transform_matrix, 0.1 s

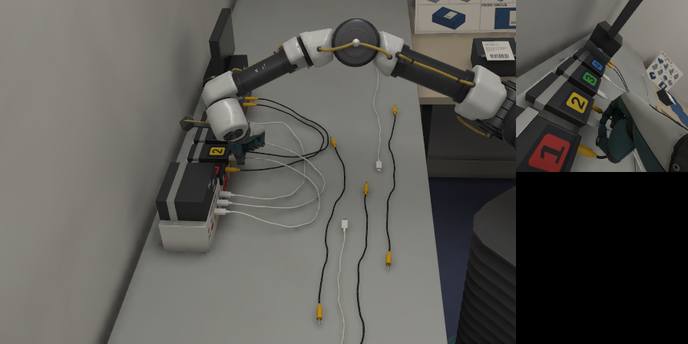R 450 -596 890, -5 -2 -100, -71 -70 5, 0, tips 16 39 106, 19 52 108, 7 44 65, -10 42 58, -22 41 53. Base. Camera 1028 501 1815, -38 -69 -62, -84 54 -8
matrix: 0.699 -0.713 -0.051 0.450 -0.714 -0.699 -0.023 -0.596 -0.020 0.053 -0.998 0.890; gripper: 0.000; thumb: 0.016 0.039 0.106; index: 0.019 0.052 0.108; middle: 0.007 0.044 0.065; ring: -0.010 0.042 0.058; little: -0.022 0.041 0.053
base: 0.000 0.000 0.000

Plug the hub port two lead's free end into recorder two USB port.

matrix: 0.700 -0.713 -0.051 0.450 -0.714 -0.699 -0.021 -0.596 -0.020 0.051 -0.998 0.890; gripper: 0.006; thumb: 0.018 0.030 0.108; index: 0.018 0.063 0.108; middle: 0.006 0.044 0.071; ring: -0.010 0.040 0.064; little: -0.021 0.039 0.059
